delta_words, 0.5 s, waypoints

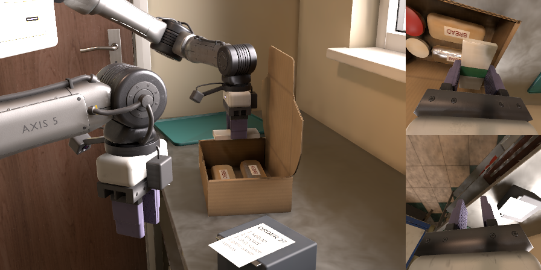R -94 303 568, 0 100 0, 40 0 92, 30. L 76 346 1099, 0 100 0, -11 0 99, 48. Base. Camera 466, -1 31 95, 100 2 0

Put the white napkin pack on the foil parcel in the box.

R right 0 tipaway 0 L right 13 down 54 near 44 cw 1 close 3 B500500500
